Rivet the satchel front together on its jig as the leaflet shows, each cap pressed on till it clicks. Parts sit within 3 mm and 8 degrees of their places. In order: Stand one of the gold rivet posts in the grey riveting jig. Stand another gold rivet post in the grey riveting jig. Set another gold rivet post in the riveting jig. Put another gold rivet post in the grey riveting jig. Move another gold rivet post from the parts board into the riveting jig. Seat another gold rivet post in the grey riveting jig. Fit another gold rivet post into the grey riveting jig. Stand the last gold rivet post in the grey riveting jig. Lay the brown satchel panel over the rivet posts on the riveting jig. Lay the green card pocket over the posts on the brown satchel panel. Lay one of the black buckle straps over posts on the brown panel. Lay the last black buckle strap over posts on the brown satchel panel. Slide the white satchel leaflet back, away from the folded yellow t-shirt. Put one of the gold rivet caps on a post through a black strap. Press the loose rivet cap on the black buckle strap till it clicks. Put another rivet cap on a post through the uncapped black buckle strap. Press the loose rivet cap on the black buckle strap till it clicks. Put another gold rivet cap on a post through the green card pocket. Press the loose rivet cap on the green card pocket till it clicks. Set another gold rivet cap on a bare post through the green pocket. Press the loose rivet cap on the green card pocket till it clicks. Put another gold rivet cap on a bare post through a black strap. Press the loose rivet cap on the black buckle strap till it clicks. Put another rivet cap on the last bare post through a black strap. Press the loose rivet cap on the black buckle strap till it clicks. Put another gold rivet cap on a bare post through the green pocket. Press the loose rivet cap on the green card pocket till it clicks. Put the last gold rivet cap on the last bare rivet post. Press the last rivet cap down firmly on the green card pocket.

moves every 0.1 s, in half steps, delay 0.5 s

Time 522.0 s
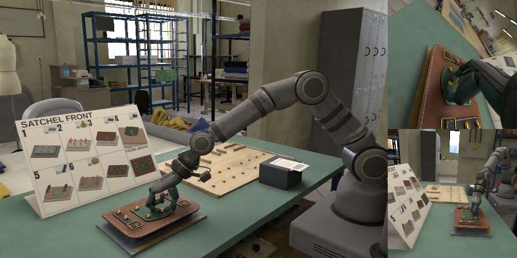C513 R480603428493600498404493474005t514525591i515550592m506538554e577522446

hold
hold
R500500502t501505500i501495500m500500501
hold
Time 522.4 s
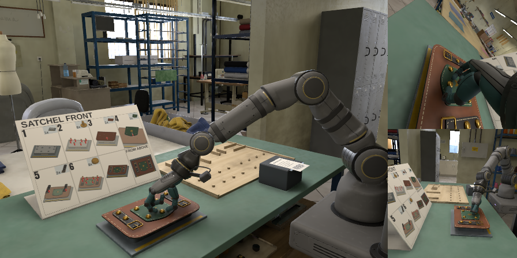C513 R480603428493600498404493474012t514522591i514556592m506537558e577522446

Ri500495500
R500498504t500502500i500495500
Ri500495500
Rt500498500i500499500
Rt500500498i500498498m500500499
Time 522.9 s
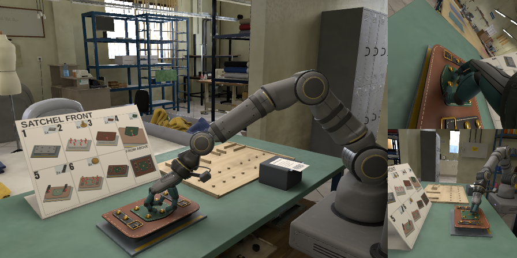C513 R480603428493600498404493474010t514523591i515555592m506537562e577522446

Rt500502498i501497498m500500497
hold
R502496502t500503499i500496499m500500497
R502488502t500504499m500500497
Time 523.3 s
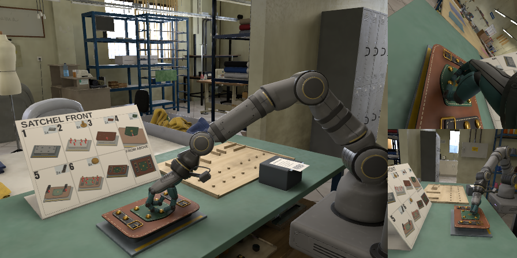C513 R480603429493600498404493474004t515527591i515550592m506537562e577522446

R504478504i501496498
R513476517i501495498m500500497
R524480530
R529488534m500500498
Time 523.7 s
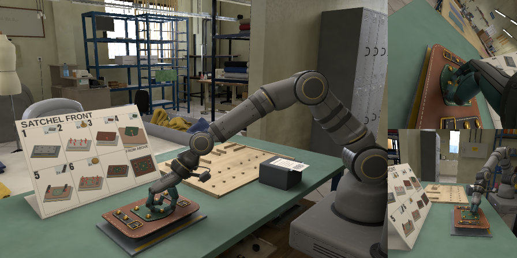C513 R480603429493600498404493474004t515526590i516549591m506537560e577522446

R524494526
R513498515
hold
hold
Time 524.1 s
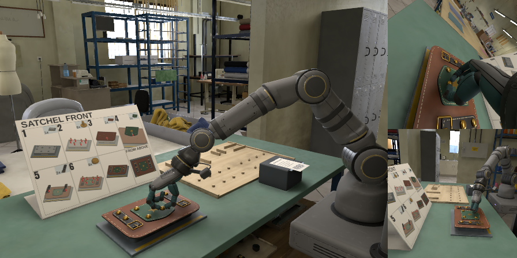C513 R480601429493600498404493474004t515526590i515548592m506537557e578521446

hold
hold
hold
hold
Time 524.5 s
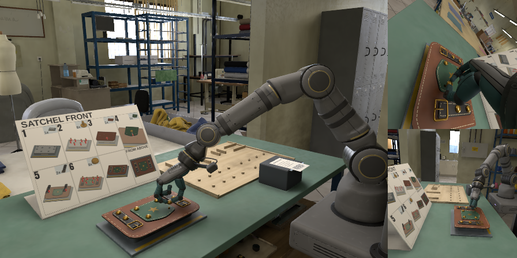C513 R485599434493600498404493474004t514526590i515548592m506537555e582519449

R498506500
R496512498
R496512500
R498506500
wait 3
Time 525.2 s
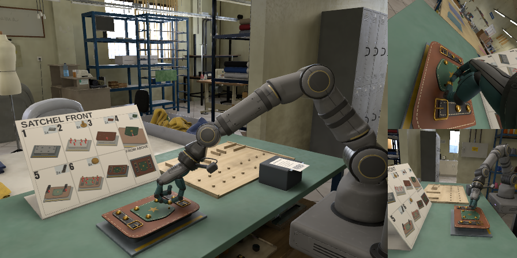C513 R484600434493600498404493474004t514526590i515548592m506537555e582519449

R502500502
hold
R500502502
R500502502
R500504502
R502504502
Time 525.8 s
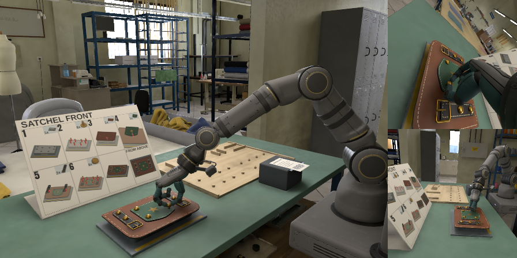C513 R484601434493600498404493474004t514526590i515548592m506537555e581520449

R502504502
R502504502
hold
hold
hold
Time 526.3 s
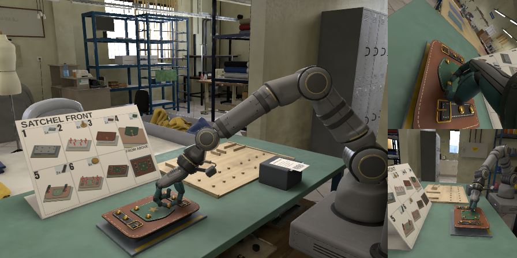C513 R484602434493600498404493474004t514526590i515548592m506537555e580520449

hold
hold
R500502502
hold
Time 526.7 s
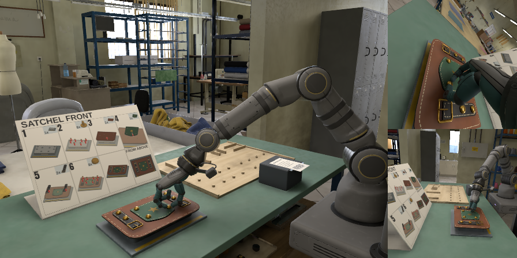C513 R484603434493600498404493474004t514526590i515548592m506537555e580520450

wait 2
Rt501504499i500497498
R500496502t500501499i500499499
R500492502t500499500i500501500
R500488502
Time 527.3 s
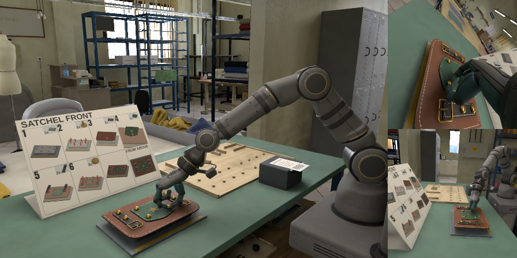C513 R484603434493600498404493474004t514526590i515548592m506537555e580520450

R502488502t500497500i500502500
Rt500498500i500505500m500500502
Rt500501500m500500505
Rm500500505
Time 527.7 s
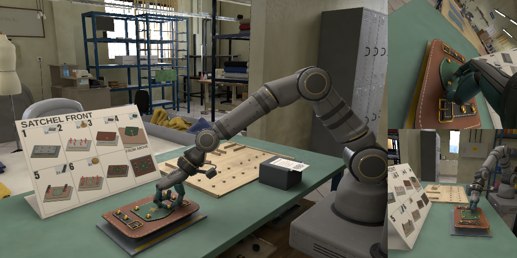C513 R484603434493600498404493474004t515526590i515548592m506537555e580520450

Ri499501500m500500505
Rt500503500i500497500
Rt500505500i500495500
Rt500504500i501495500
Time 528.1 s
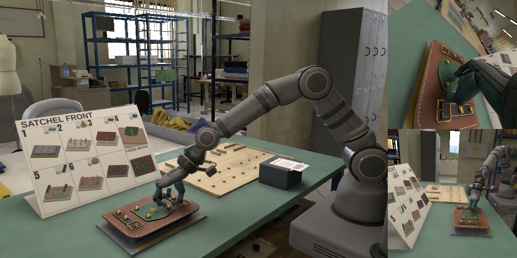C513 R484602434493600498404493474008t515523590i515551592m506537555e581520449

hold
Rt500502500
Rt500499499i500498499
Rt501503498i501494497m500500499
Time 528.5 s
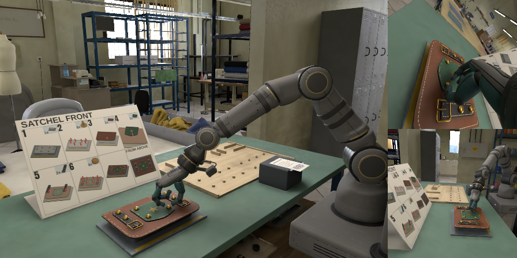C513 R484602434493600498404493474006t515526590i515553592m506537561e581520449

R500502502t500500499i500499500m499500501
R500504502t500504499i500497499m500500499
R500506502t500500501i499503501m500500501
R502508502
R502510502
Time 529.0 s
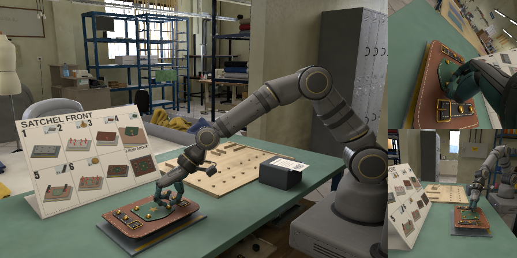C513 R484602434493600498404493474000t515530590i516548592m506537562e581520449

R502512500t500499502
hold
R500512500t500498503i500501501
Rt500497503
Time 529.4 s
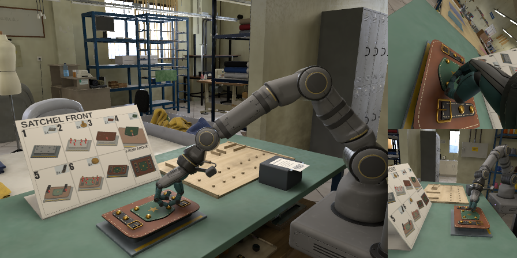C513 R484602434493600498404493474000t515532589i516545591m506537561e580520450

Rt500497504
Rt500496504
hold
Rt499495505
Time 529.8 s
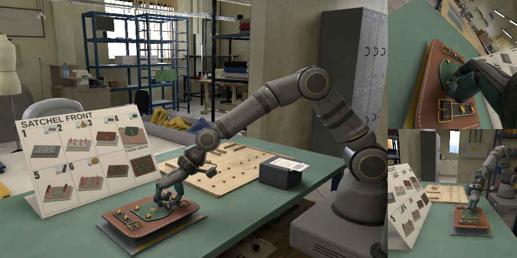C513 R484603434493600498404492474000t515533589i515547591m506537562e580520450

Rt500491505i499504501
R500504502t499484505i498511500
R502494504t499482505i498509500
R505476510t499482505i499505500
R505460518t500490502
R503454520t500503498i500499500
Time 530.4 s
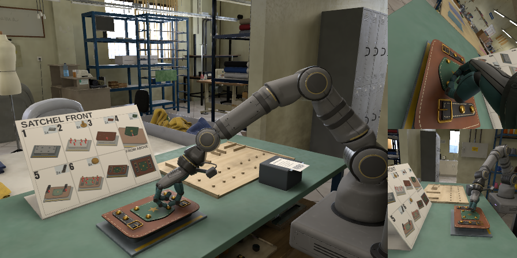C513 R484602434493600498404492474000t515533589i516548591m506537562e580520450

R503464518t500507497
R501480512
hold
hold
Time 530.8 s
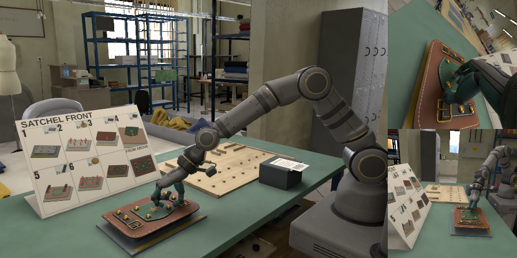C513 R484601434493600498404493474017t514518593i514557592m506537562e581520450

hold
hold
hold
Re501502510
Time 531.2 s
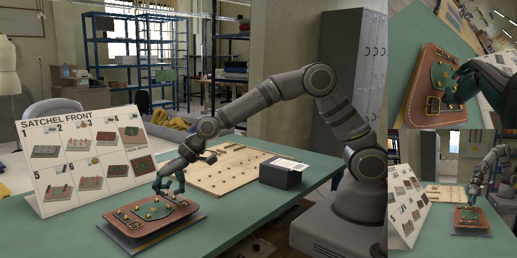C513 R484595437493600498404493474013t514521591i514556592m505537562e584518450

Re501504520
R502498502502502502500
R506494502508510503500
R510490497514518505500
R514486497521526507500
R516484497523530508500
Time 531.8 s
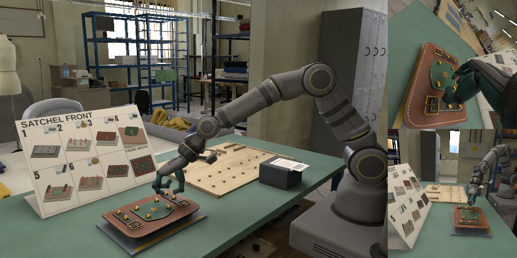C513 R484595437493600498404493474012t514522591i514556592m505537562e584518451

R516482499525532508500
R516484499527532508500
R516488499527534508500
R516492499527534510500e516510419
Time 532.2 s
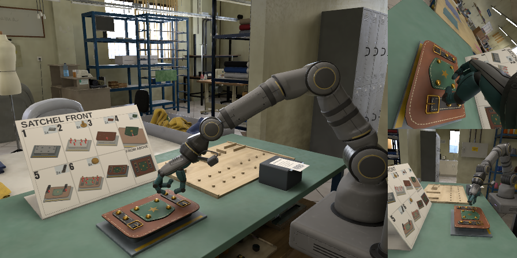C513 R485594437491600504402492481012t514522591i514556592m505537562e585517449

R514494499527534510500e513516423
R514496501529534510500
R514500499529534510500
R514504499529534510500
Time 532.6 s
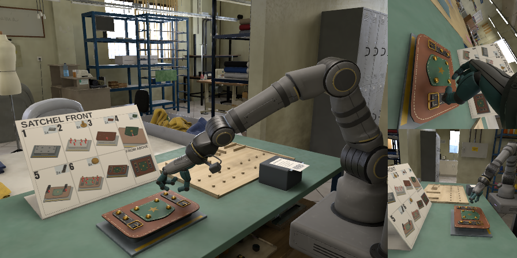C513 R488592437489597521401489498012t514522591i514556592m505537562e589514434

R512504499527532508500
R514506499527532508500
R514506499527532508500
R514506499525530508500
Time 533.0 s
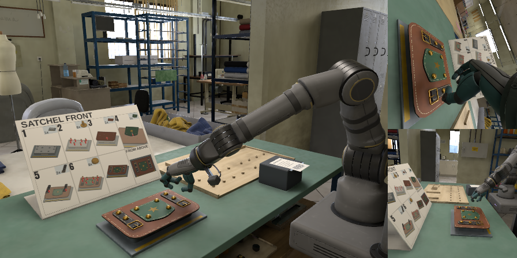C513 R491591437490592538403483517012t514522591i514556592m505537562e592516420

R510506499519524507500
R506504500512516505500
hold
hold
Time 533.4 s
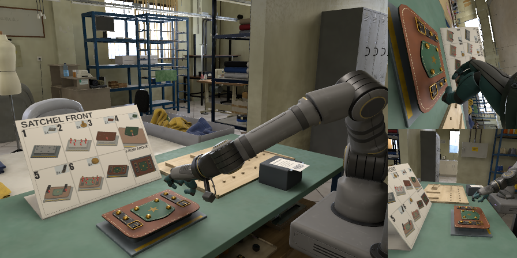C513 R493592437495583556410472534012t514522591i514556592m505537562e591525406

hold
hold
hold
hold
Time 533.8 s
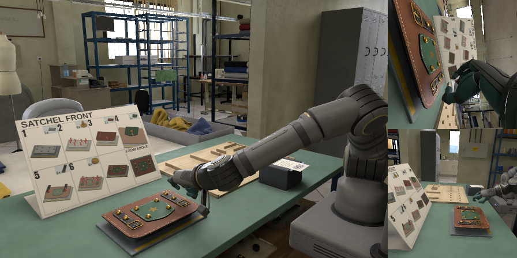C513 R495592437499577564415466541012t514522591i514556592m505537562e590529402

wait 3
R500498504
hold
hold
R500500504
hold
hold
R504478498t500494500i500506500
R510456493t499489500i499511499
R515430487e522460528
R517418487e525456534
R515424489
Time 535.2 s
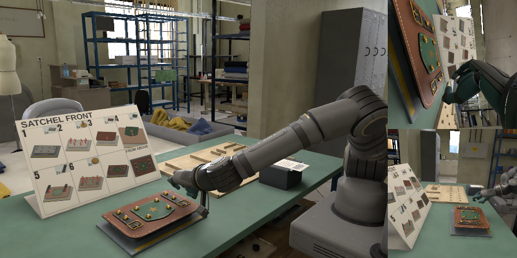C513 R495592437500577564416465541012t514522591i514556592m505537562e590530401

R511444491
R506470496
R502486500
hold
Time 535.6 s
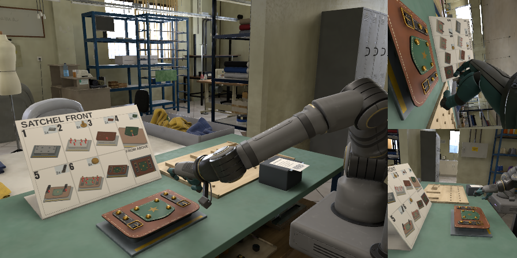C513 R496584435499577564416465541027t513512591i513566591m505537562e592526403

hold
hold
hold
hold
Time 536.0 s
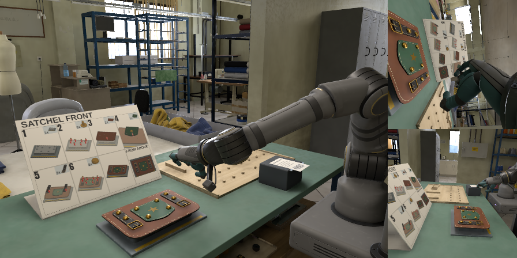C513 R498575434499577564416465541028t513511591i513567591m505537562e595521408

hold
hold
hold
hold
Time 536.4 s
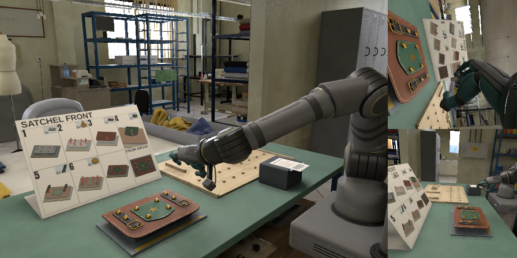C513 R498575434500577564416465541028t513511591i513567591m505537562e595521408

hold
hold
hold
hold
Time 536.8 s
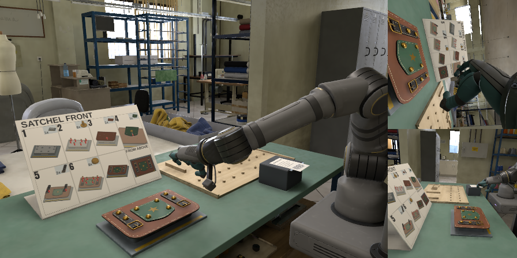C513 R498575434500577564416465541028t513511591i513567591m505537562e595521408

done
